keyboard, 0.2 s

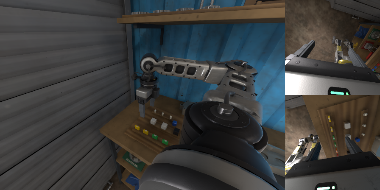R 24 312 378, 0 100 -1, 53 1 85, 79. L -413 153 -186, 0 100 0, 53 0 85, 110. Base. Head -58 32. Camera 507, 0 53 85, 100 0 0

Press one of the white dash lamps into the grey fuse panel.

R> d34 f6 w24 x9
